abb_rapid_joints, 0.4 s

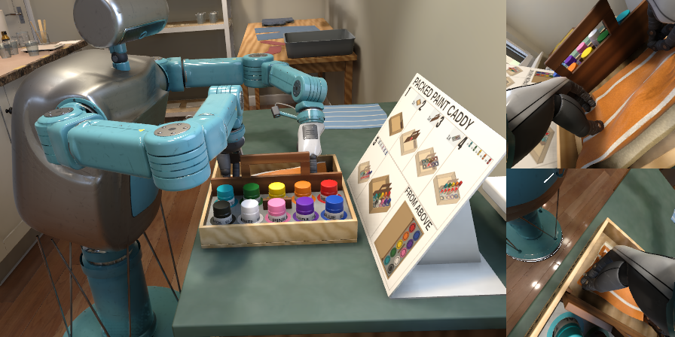R joints 111 31 -90 123 93 -81 2, 400 -89 29, 0 -47 -88, -1 88 -47, 0, tips 14 43 125, 22 47 125, 4 48 126. L joints 106 18 -89 79 104 -56 -26, 581 -27 28, 0 0 -100, -13 99 0, 32, tips 15 -24 124, 21 -72 125, 4 -71 125. Torso joints 136. Base. Camera 644 -980 518, -18 89 -42, 98 17 -7
T_ROB_R: MoveAbsJ [110.8,30.5,-89.7,123.2,93.5,-81.2,2.0], vmax, fine, tool0;
T_ROB_R: g_MoveTo 0.0;
T_ROB_R: Set_thumb [13.5,42.9,125.2];
T_ROB_R: Set_index [21.9,47.3,124.6];
T_ROB_R: Set_middle [4.5,47.6,126.2];
T_ROB_L: MoveAbsJ [105.5,18.4,-88.7,79.3,103.6,-56.2,-26.1], vmax, fine, tool0;
T_ROB_L: g_MoveTo 32.1;
T_ROB_L: Set_thumb [15.1,-24.2,124.3];
T_ROB_L: Set_index [21.0,-71.7,125.1];
T_ROB_L: Set_middle [4.4,-70.9,125.1];
Set_torso [136.2];
Set_base [0.0,0.0,0.0];

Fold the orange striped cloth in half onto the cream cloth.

T_ROB_R: MoveAbsJ [113.0,30.8,-86.1,123.1,96.9,-82.0,1.4], vmax, fine, tool0;
T_ROB_R: Set_thumb [17.9,70.2,113.6];
T_ROB_R: Set_index [19.3,31.8,116.6];
T_ROB_R: Set_middle [5.3,39.3,120.4];
T_ROB_L: MoveAbsJ [107.1,18.4,-87.5,79.2,104.4,-58.4,-25.7], vmax, fine, tool0;
T_ROB_L: g_MoveTo 39.6;
T_ROB_L: Set_thumb [15.1,-19.1,124.4];
T_ROB_L: Set_index [21.0,-74.5,125.1];
T_ROB_L: Set_middle [4.4,-74.6,125.1];
Set_base [0.0,0.2,0.0];
